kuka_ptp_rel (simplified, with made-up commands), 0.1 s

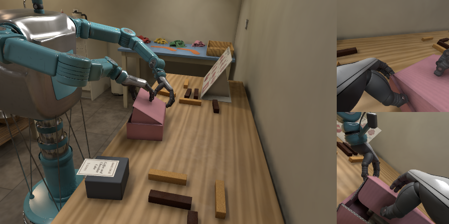R joints 89 17 -104 111 23 -77 106, 498 21 131, 24 16 -96, 96 8 25, 54, tips 15 11 125, 21 79 125, 4 81 125. L joints 83 40 -100 79 105 -30 36, 566 115 79, -26 -62 -74, -96 14 23, 61, tips 22 -9 125, 21 -85 125, 4 -86 125. Torso joints 322. Base. Camera 722 -946 576, -9 88 -46, 99 13 5

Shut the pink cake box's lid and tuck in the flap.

R: PTP_REL {A1 -1.23, A2 -0.12, A3 -1.31, A4 1.01, A5 -3.97, A6 -1.65, A7 1.59}
R: GRIP(51.5)
R: SET_thumb({thumb_x -0.2, thumb_y -1.3, thumb_z 0.0})
L: GRIP(46.8)
